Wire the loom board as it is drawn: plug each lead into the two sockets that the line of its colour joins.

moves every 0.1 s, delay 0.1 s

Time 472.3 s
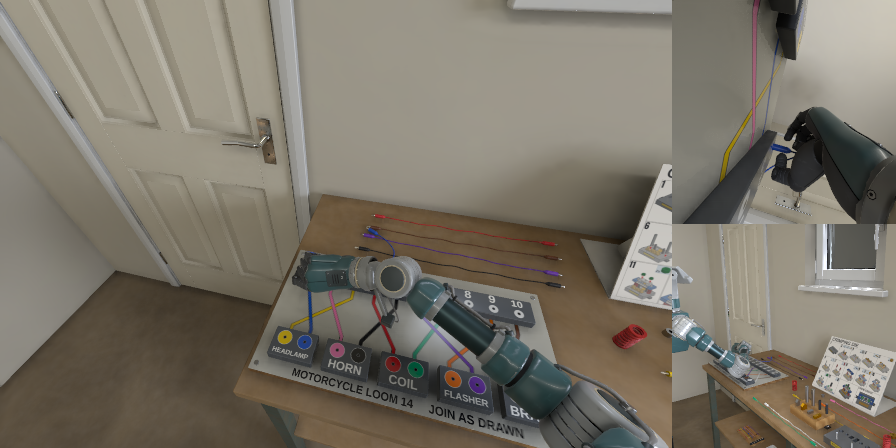C544 R490632348459548578410495456011t517528607i517566608m506544573r490541562l478539556e587610265

R507485483499501499500r500500502l501500502
R508480485496502499500
R506477491492504498500
R504476497487507498500r500499501
R502475502484509497500
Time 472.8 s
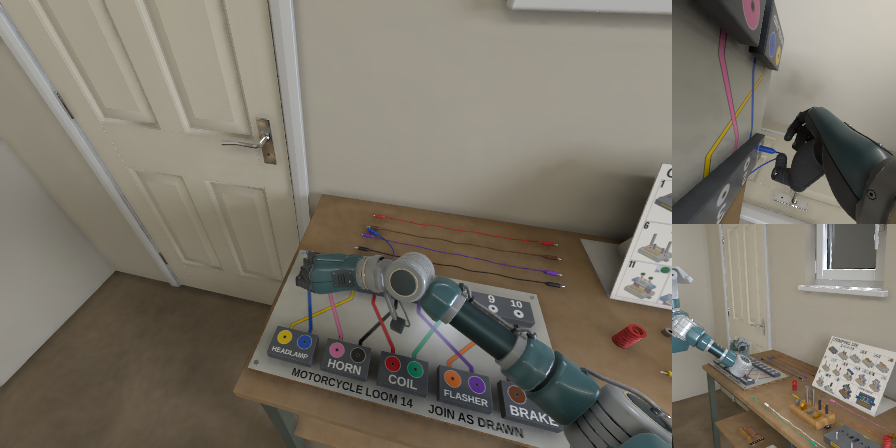C544 R493624343463553576409494459011t517528607i517566608m506544574r490541565l479539559e592606264

R502474504483510497500
R502473506482510498500
R503474506482510499500
R504475507482510500500
R505477509482510500500
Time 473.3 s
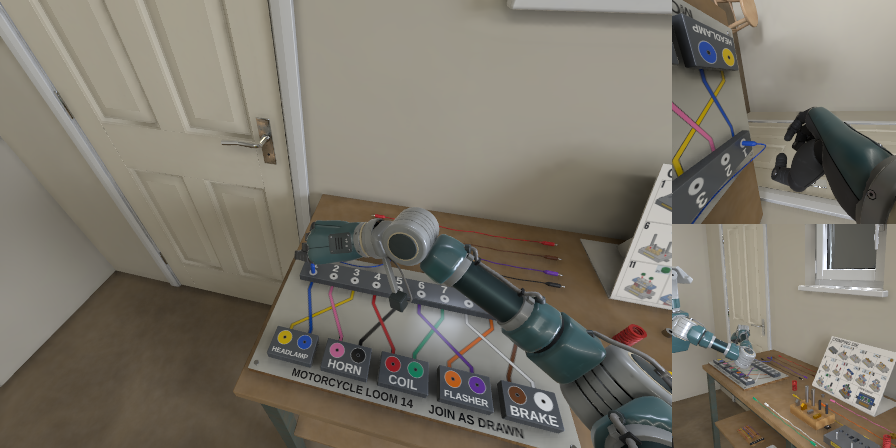C544 R496612345477575562403488478011t517528607i517566608m506544574r490540566l479539559e591597273

R506481510482510501500
R507485510482510502500
R507489509483509502500
R505492508483509503500
R504494508483510504500
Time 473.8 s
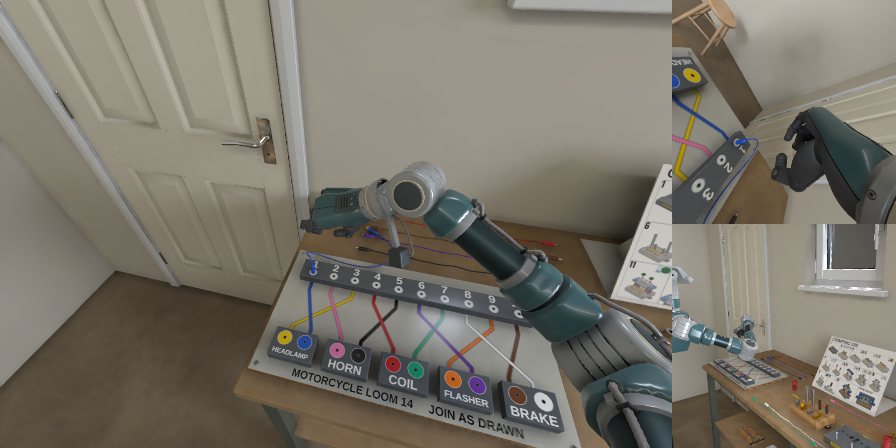C544 R500604349484591539402483501011t517528607i517566608m506544574r490540566l479539559e588589281

R504496508483510504500
R506496508484510505500
R506497508484510506500
R507498508484511506500
R507498509485511507500
